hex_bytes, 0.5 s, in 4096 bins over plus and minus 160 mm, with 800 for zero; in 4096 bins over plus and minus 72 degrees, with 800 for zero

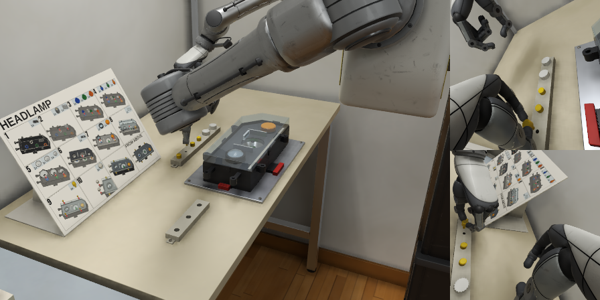R -117 552 1453, 0 100 0, -90 0 -44, 13, tips 16 30 122, 18 71 124, 7 47 80, -11 43 71. L -122 635 1272, 0 100 0, 17 0 -99, 2, tips 18 -38 122, 19 -64 123, 7 -48 68, -11 -47 60. Base. Camera 694, 0 47 88, 100 1 0

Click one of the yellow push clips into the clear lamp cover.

800800800800800800DE080080080080080080080080080080080080093EB156147FA7FBA28FF6800800800800800800800800800800800800800800800
